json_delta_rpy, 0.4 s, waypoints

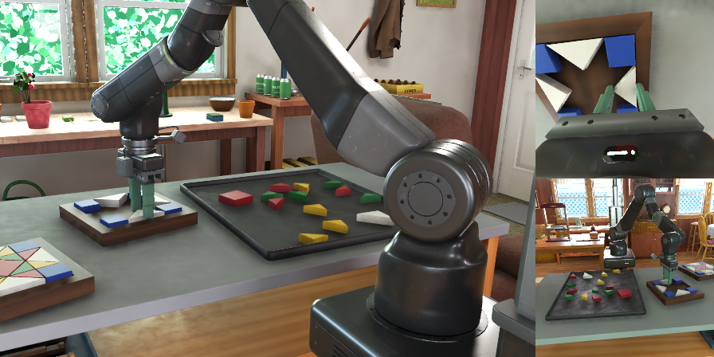R 632 238 907, 0 0 -100, -98 -21 0, 40. Base. Camera -445 547 1278, 84 -47 -26, -48 -87 2

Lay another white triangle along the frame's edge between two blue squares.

{"arm": {"position": {"x": 0.2, "y": 0.5, "z": -0.8}, "grip": 0.50}}
